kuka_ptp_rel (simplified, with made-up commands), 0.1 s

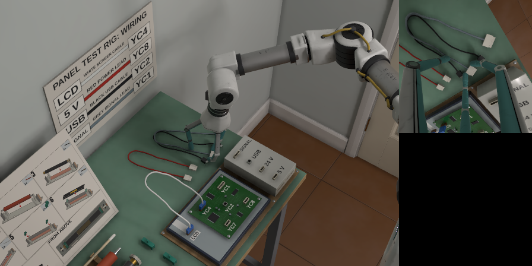R joints 86 48 -100 81 -94 70 22, 614 -243 15, 12 3 -99, -97 -21 -12, 48, tips 0 -51 199, 18 9 202, -18 10 201. Torso joints 385. Base. Camera 142 731 1437, 29 -56 -78, -89 -46 0

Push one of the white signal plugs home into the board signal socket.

GRIP(33.1)
